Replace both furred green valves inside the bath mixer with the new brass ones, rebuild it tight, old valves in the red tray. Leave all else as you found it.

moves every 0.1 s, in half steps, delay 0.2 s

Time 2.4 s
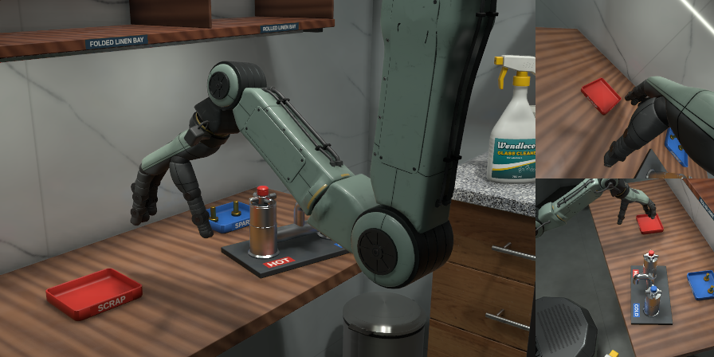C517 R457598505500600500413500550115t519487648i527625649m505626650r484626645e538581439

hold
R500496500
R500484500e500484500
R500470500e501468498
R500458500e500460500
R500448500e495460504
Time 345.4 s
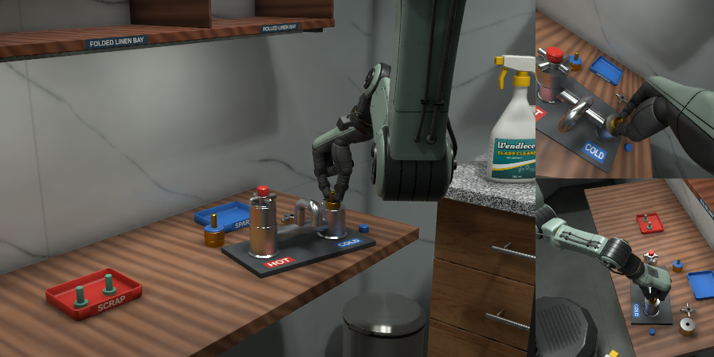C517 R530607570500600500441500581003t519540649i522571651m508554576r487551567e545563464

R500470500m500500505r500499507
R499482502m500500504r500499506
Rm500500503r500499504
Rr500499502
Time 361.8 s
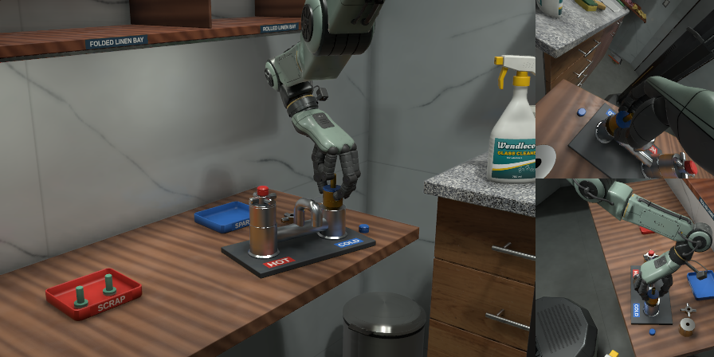C517 R531605570500600500564500423031t519530648i530580650m508580649r487552567e525519512

R500504500500498500500i500501500m500501500
R500502500500494500500t500500499i500501500
R498500499500478500500t500499500i500502500m500502500
R498500499502460501500t500495500i500506500m500507500r500499502
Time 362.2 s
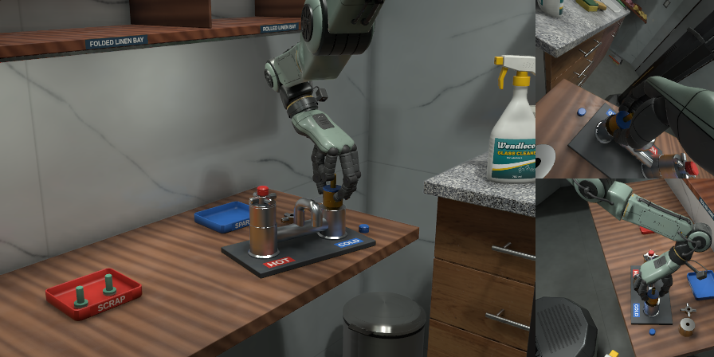C517 R531606570500600500565500424036t519527648i530582650m507581650r487552567e525519512

R500500500502446501500m501508500r500497507
R501498498500438500500t501498500m501505500r500497508
R500500500501432498500r500498508
R500502500501426498500r500499506
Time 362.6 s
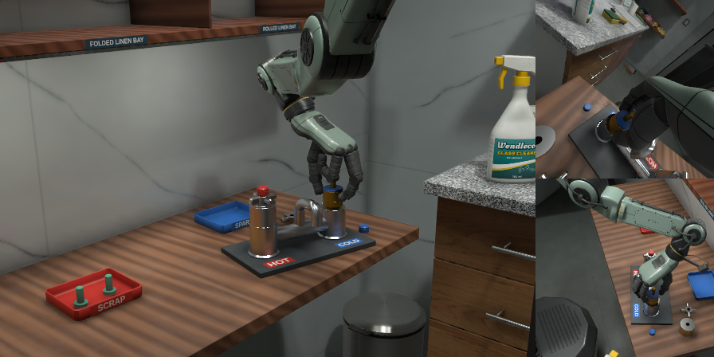C517 R530606570499600500583501445045t519524648i530587650m507587650r487550570e524529502

R500500500501422498500r500500504
R501500498503422499500
R501500498502422501500
R500500500500422500500
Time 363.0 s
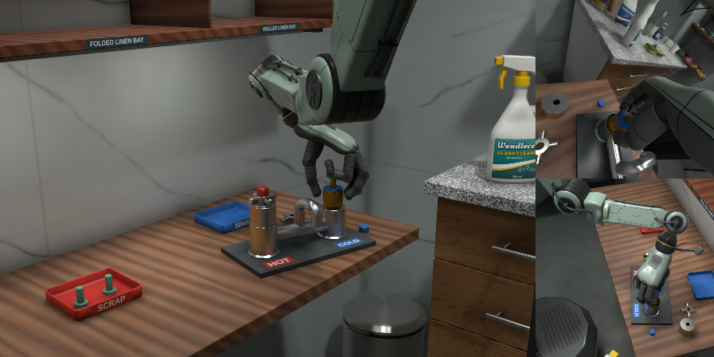C517 R530605570500600499600500497046t519524648i530589650m508589650r487548579e526542485

R500500500503422499500
R500502500503424499500
R500500500502428501500
R500500500502432501500
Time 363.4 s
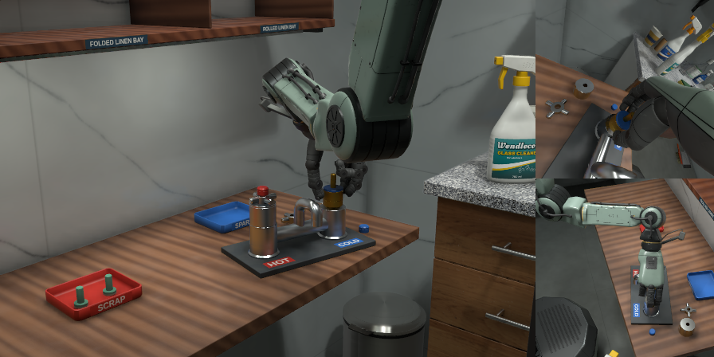C517 R530605570500600499584500555046t519524648i530589650m508589650r487549579e532551468

R500500500502436501500
R500500500502440501500
R502500501502442501500
R502500501501444503500
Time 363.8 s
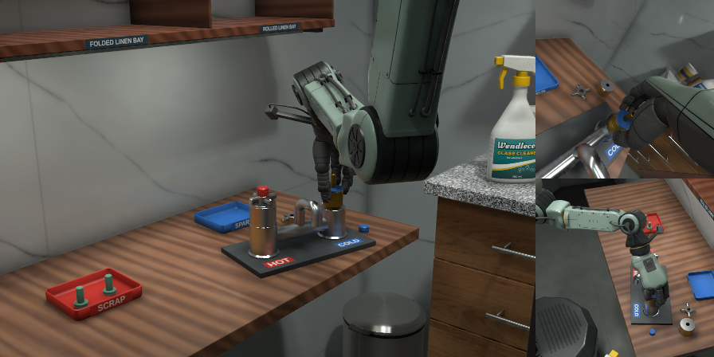C517 R530605570501600499544500590046t519524648i530589650m508589650r487549579e538555457

R502500501501444503500
R500500500502444501500
R500500500500446500500
R502500501499446502500
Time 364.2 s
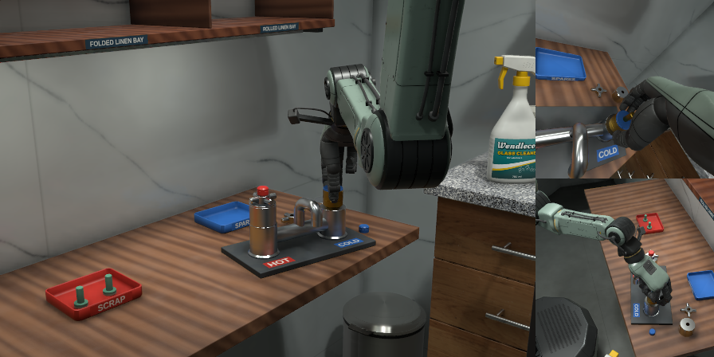C517 R531605570500600500501500600046t519524648i530589650m508589650r487549579e541555454

R502500501499444502500
R500500500500440500500
R500500500500438500500
R500500500499434502500
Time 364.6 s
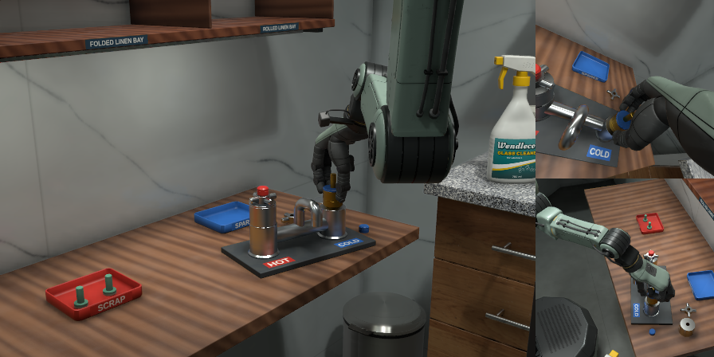C517 R531605570500600500460500591046t519524648i530589650m508589650r487549579e544554458

R502500501499430502500
R502500501498426499500
R500500500498424499500
R500500500497422501500
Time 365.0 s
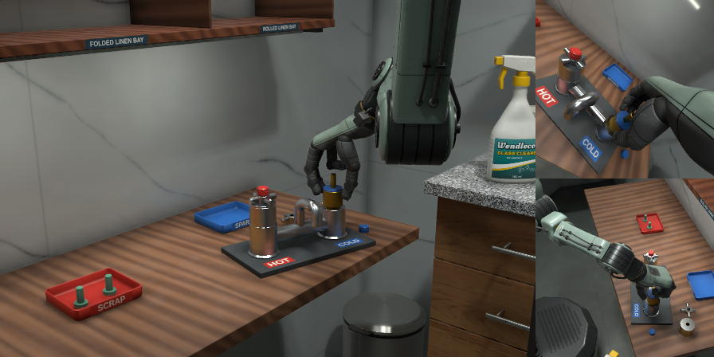C517 R530605570500600501420499560046t519524648i530589650m508589650r487549579e547551470

R500500500497420501500
R500498500498422499500
R500498500498426499500
R501500498498428499500
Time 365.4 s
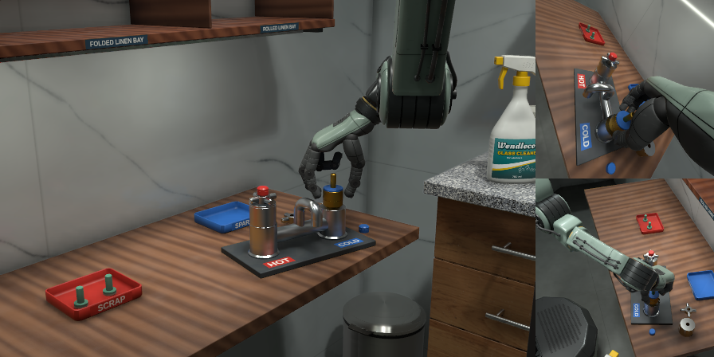C517 R530605570500600500400500504046t519524648i530589650m508589650r487549579e550541489

R498498499498434499500
R498498499498440499500
R500498500500446500500
R500498500500456500500
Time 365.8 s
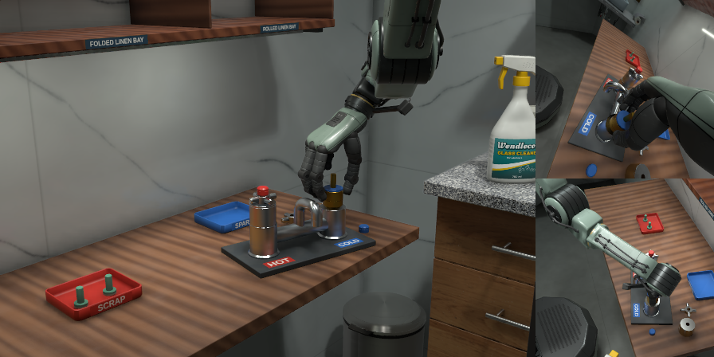C517 R531605570500600500412500452046t519524648i530589650m508589650r487549579e549528506

R500498500501466498500
R500498500499480497500
hold
R500498500500500500500
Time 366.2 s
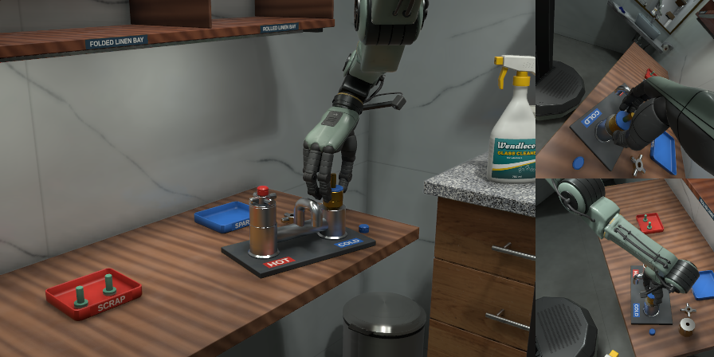C517 R531605570500600500435500424046t519524648i530589650m508589650r487549579e545515517

hold
hold
Ri501498500m500499500
R500500500500502500500t500504500i501495500m500495500
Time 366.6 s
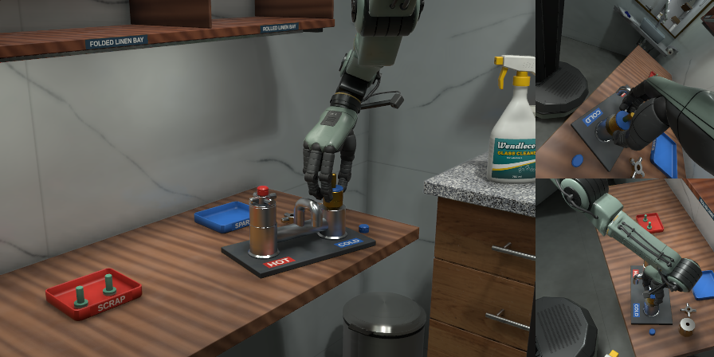C517 R531605570500600500437500423046t519524648i530589650m508589650r487549579e545512519

Ri500495500
Ri500495500m500495500
Rt500503501i500495500m500495500
R498500499500502500500i500495500m500495500
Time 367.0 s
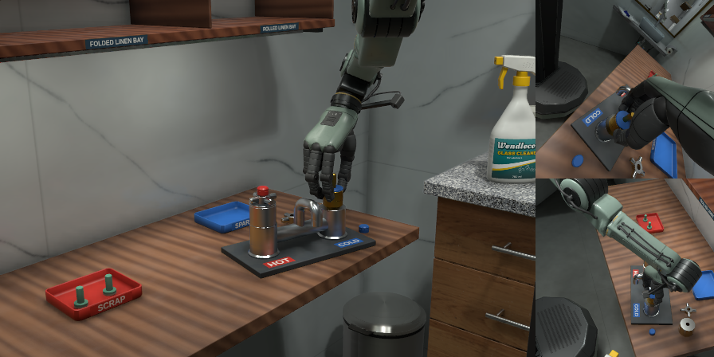C517 R531605570500600500436500423038t520527648i531584650m508585650r487549579e545513519

Rt500499500i500499500m500499500
R500502500500504500500t501519495i499491497m500492497r500500499
R502502501500518500500t504539486i497482494m499484493r500500496
R500500500500532500500t506552476i496474490m499476489
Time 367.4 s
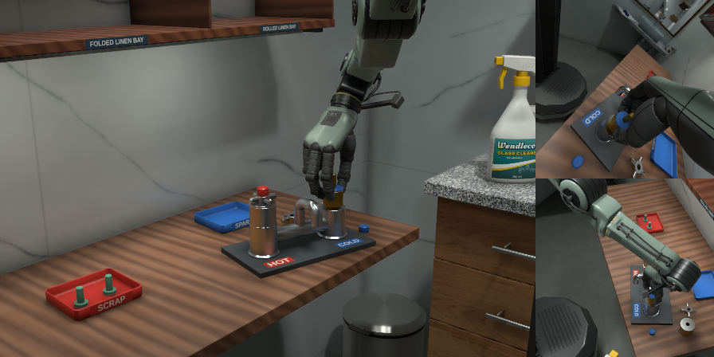C517 R530605570500600500435500424035t519527649i531581650m508582650r487549579e545514518

R501498498500546500500t507549478r500500496
R498498499500556500500t507550477i496473490m499475489r500500497
R498498499500560500500r500500497
R498500499502566501500r500501497
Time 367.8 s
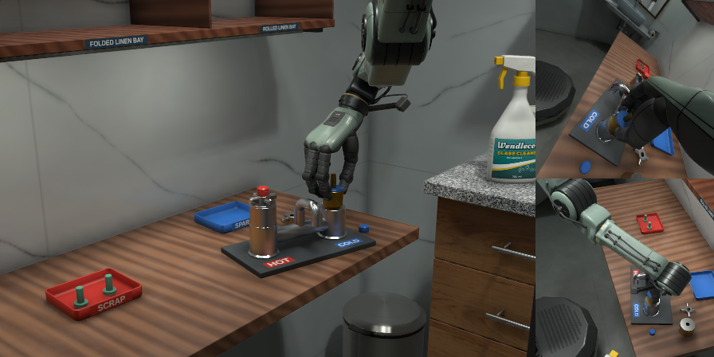C517 R531605570500600499416500445030t518531648i531580650m508581649r487549575e547523511

R498500499502572501500
R500500500502576501500r500501497
R500500500500578500500
R500500500501578498500r500501497
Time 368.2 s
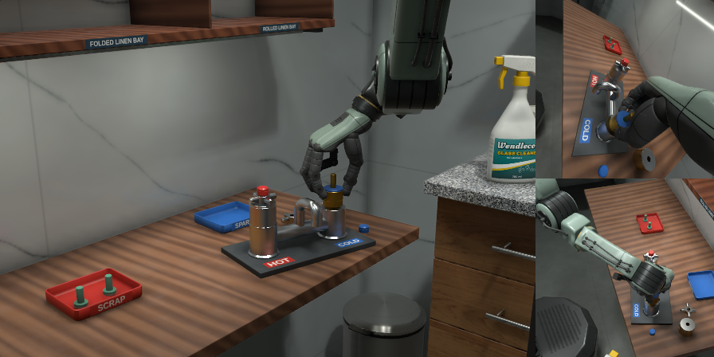C517 R531605570500600500400500495030t518531648i530580650m508580649r487550571e550537495

R500500500501578498500
R500500500502576501500
R500500500502576501500t508550476r500501499
R500500500501570498500
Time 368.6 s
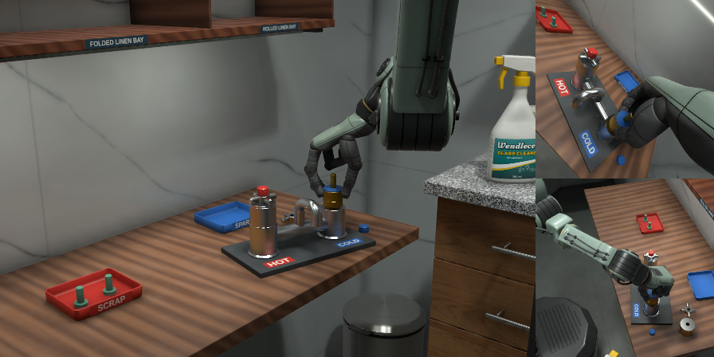C517 R531605570500600499415500552030t518531648i530580650m508580649r487551568e548548476

R500500500501564498500
R500500500500562500500
R500498500500558500500
R500500500500556500500
